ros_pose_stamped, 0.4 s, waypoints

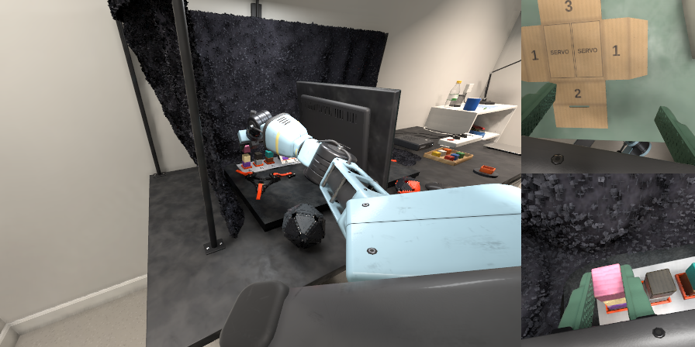R 555 -846 890, 54 -52 -67, -69 -72 1, 29. L 356 223 946, 2 21 -98, 51 -84 -17, 110. Base. Head -69 27. Camera 190 -85 1190, 32 -83 -46, -93 -36 0
right_pose: {position: {x: 0.5548, y: -0.8460, z: 0.8900}, orientation: {x: 0.847, y: -0.339, z: 0.378, w: 0.155}}
right_gripper: {position: 0.0289}
left_pose: {position: {x: 0.3555, y: 0.2226, z: 0.9455}, orientation: {x: -0.960, y: -0.261, z: -0.037, w: 0.098}}
left_gripper: {position: 0.1100}
base: {forward: 0.0000, left: 0.0000, turn_left: 0.000}
head: {pan: -1.201, tilt: 0.479}

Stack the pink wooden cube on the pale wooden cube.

right_pose: {position: {x: 0.5548, y: -0.8460, z: 0.8760}, orientation: {x: 0.848, y: -0.342, z: 0.375, w: 0.151}}
right_gripper: {position: 0.0210}
left_pose: {position: {x: 0.3559, y: 0.2224, z: 0.9455}, orientation: {x: -0.959, y: -0.262, z: -0.037, w: 0.097}}
base: {forward: -0.0002, left: -0.0001, turn_left: 0.000}
head: {pan: -1.200, tilt: 0.479}
